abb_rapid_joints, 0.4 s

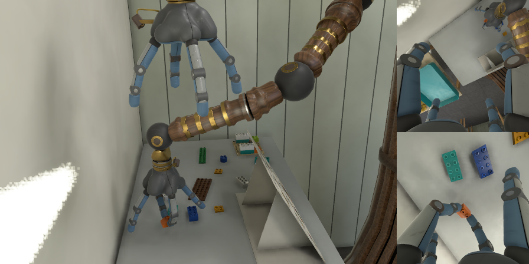R joints -39 63 97 58 110 70 56, 790 -144 60, 0 0 -100, -18 98 0, 25, tips 0 -18 178, 127 0 172, 0 27 178, -119 0 176. L joints 32 98 -83 82 97 -98 141, 773 154 551, 0 0 -100, 0 -100 0, 195, tips 0 110 179, 110 0 179, 0 -110 179, -110 0 179. Torso joints 485. Camera 964 912 769, -25 -90 -37, -96 28 -5
T_ROB_R: MoveAbsJ [-38.9,63.2,96.8,57.9,110.3,70.3,55.7], vmax, fine, tool0;
T_ROB_R: g_MoveTo 25.5;
T_ROB_R: Set_thumb [0.0,-18.2,177.8];
T_ROB_R: Set_index [127.2,0.0,172.3];
T_ROB_R: Set_middle [0.4,26.9,178.3];
T_ROB_R: Set_ring [-119.0,0.0,175.6];
T_ROB_L: MoveAbsJ [32.3,98.3,-82.6,82.0,97.1,-98.3,140.8], vmax, fine, tool0;
T_ROB_L: g_MoveTo 195.4;
T_ROB_L: Set_thumb [0.0,109.7,178.8];
T_ROB_L: Set_index [109.8,0.0,178.8];
T_ROB_L: Set_middle [0.0,-109.7,178.9];
T_ROB_L: Set_ring [-109.8,0.0,178.8];
Set_torso [485.1];

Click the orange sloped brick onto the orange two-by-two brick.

T_ROB_R: MoveAbsJ [-43.4,64.3,101.5,74.1,112.9,72.5,63.9], vmax, fine, tool0;
T_ROB_R: g_MoveTo 10.8;
T_ROB_R: Set_thumb [0.0,0.2,166.3];
T_ROB_R: Set_index [129.3,0.0,170.8];
T_ROB_R: Set_middle [-1.0,-3.0,160.4];
T_ROB_R: Set_ring [-115.6,0.0,177.3];
T_ROB_L: MoveAbsJ [32.2,98.3,-82.6,82.0,97.2,-98.3,140.8], vmax, fine, tool0;
